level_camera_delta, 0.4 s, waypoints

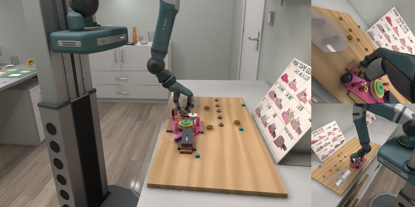R 107 436 1037, 0 100 -5, 100 0 -4, 5, tips 15 35 124, 24 56 125, 6 54 125. Base. Camera 493, -1 36 93, 100 3 0

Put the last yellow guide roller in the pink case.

R500500500500500500508t500495500i500504500m500504501 B500500500
